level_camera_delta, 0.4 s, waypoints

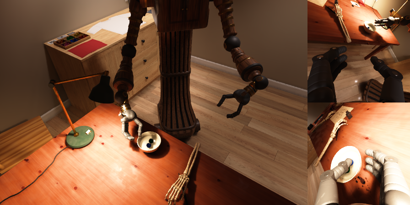R -153 876 727, 32 57 -76, -92 37 -11, 33, tips 0 -26 145, 23 24 147, 0 25 147, -23 25 147. L 340 799 821, -80 50 -32, -53 -36 77, 59, tips 0 40 145, 23 -38 147, 0 -38 147, -23 -38 147. Camera 955, -4 66 75, 100 6 0

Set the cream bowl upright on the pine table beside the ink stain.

R492471570500500500527t500487500i500513500m500514500r500513500 L500500501500500500501t500500500i500500500m500500500r500500500
